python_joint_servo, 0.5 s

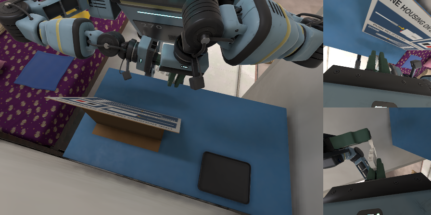R joints -52 146 86 128 58 -10 -53, 387 96 280, 4 98 -20, -2 -20 -98, 1. L joints 139 35 -80 105 113 -95 84, 456 103 289, 0 -19 -98, 15 -97 19, 10. Torso joints 338. Base. Camera 738 126 699, -42 -9 -90, -21 98 0
right.servo_j([-0.901, 2.540, 1.494, 2.236, 1.015, -0.169, -0.926])
right.gripper.move(0.001)
left.servo_j([2.431, 0.607, -1.389, 1.840, 1.966, -1.654, 1.458])
left.gripper.move(0.010)
torso.move(0.338)
base.move(0.000, 0.000, 0.000)

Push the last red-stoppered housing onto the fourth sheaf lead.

right.gripper.move(0.000)
left.servo_j([2.436, 0.614, -1.383, 1.881, 1.980, -1.648, 1.513])
left.gripper.move(0.000)
